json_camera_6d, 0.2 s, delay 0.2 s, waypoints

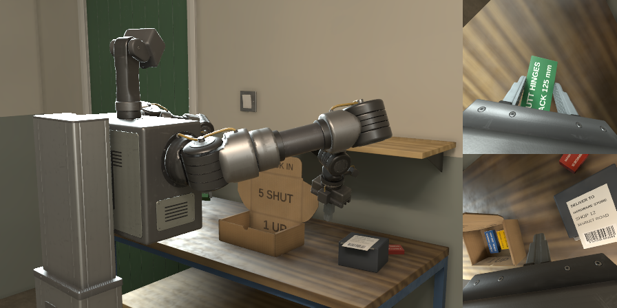R 294 189 1637, 1 84 55, 71 37 -59, 0. L -114 160 2141, 0 93 36, 100 1 -4, 55. Base. Camera 598, -1 -99 -17
{"right": {"position": [0.294, 0.189, 1.637], "rotation": [0.699, -0.399, 0.593, 0.715, 0.373, -0.591], "gripper": 0.000}, "left": {"position": [-0.114, 0.160, 2.141], "rotation": [0.041, -0.362, 0.931, 0.999, 0.014, -0.039], "gripper": 0.055}, "base": [0.000, 0.000, 0.000]}

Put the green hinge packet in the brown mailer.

{"right": {"position": [0.299, 0.191, 1.627], "rotation": [0.708, -0.398, 0.584, 0.706, 0.375, -0.601], "gripper": 0.000}, "left": {"position": [-0.090, 0.160, 2.136], "rotation": [0.070, -0.366, 0.928, 0.997, 0.014, -0.070], "gripper": 0.047}, "base": [-0.002, 0.000, 0.012]}
